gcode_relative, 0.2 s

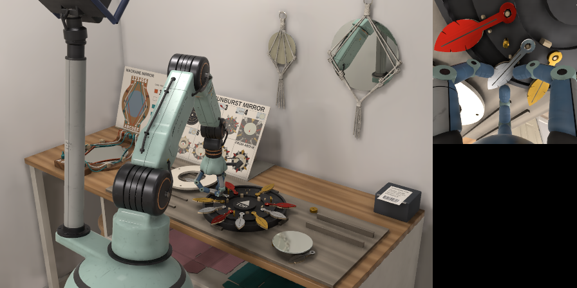R 480 199 40, 2 2 -100, -99 -13 -2, 30, tips 0 -26 133, 19 10 132, -19 11 132. Base. Camera -857 -932 950, 71 59 -38, 64 -77 -2

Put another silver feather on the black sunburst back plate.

G91 G1 X0.0 Y0.0 Z0.0 A0.0 B0.0 C0.0 S15.3
M100 (thumb) 0.0 -4.0 2.7
M100 (index) 1.4 2.6 1.3
M100 (middle) -1.4 2.7 2.0
